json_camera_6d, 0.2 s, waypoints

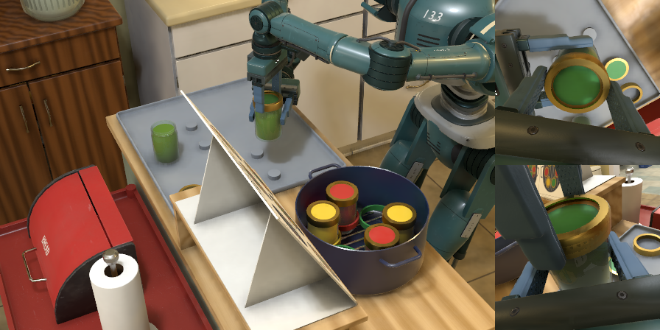R 48 -114 1778, -24 73 -64, -97 -12 23, 65. L 49 -155 1755, 4 80 60, -50 53 -69, 71. Base. Camera 1141, -5 -80 -60
{"right": {"position": [0.048, -0.114, 1.778], "rotation": [-0.092, -0.674, -0.733, -0.967, -0.116, 0.227], "gripper": 0.065}, "left": {"position": [0.049, -0.155, 1.755], "rotation": [0.868, 0.271, -0.416, -0.495, 0.532, -0.686], "gripper": 0.071}, "base": [0.000, 0.000, 0.000]}

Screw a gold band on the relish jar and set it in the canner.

{"right": {"position": [0.049, -0.115, 1.774], "rotation": [-0.071, -0.679, -0.731, -0.992, -0.026, 0.120], "gripper": 0.055}, "left": {"position": [0.050, -0.154, 1.758], "rotation": [0.632, 0.440, -0.638, -0.774, 0.402, -0.489], "gripper": 0.058}, "base": [0.000, 0.000, 0.000]}
